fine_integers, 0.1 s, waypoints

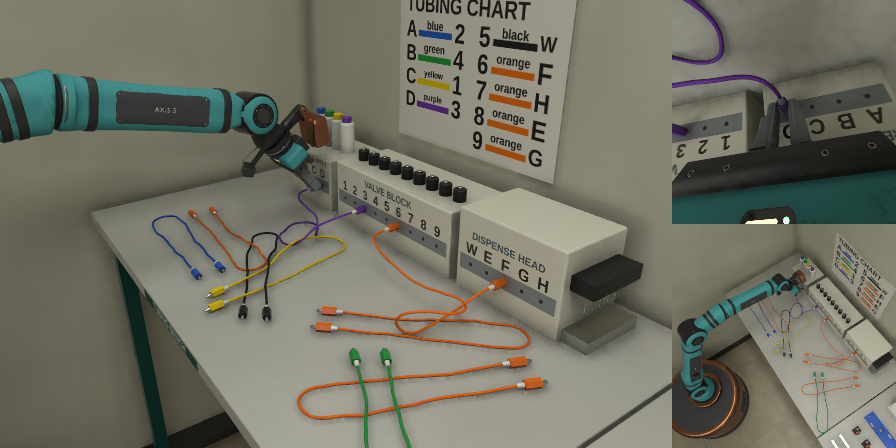R 992 -88 916, 58 -10 -81, 16 99 0, 13. Camera 196 -1045 1384, 61 68 -42, 73 -68 -3
99168,-8760,91638,2078,25023,-677,1335

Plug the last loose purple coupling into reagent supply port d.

100406,-8907,91624,2199,24950,-775,33
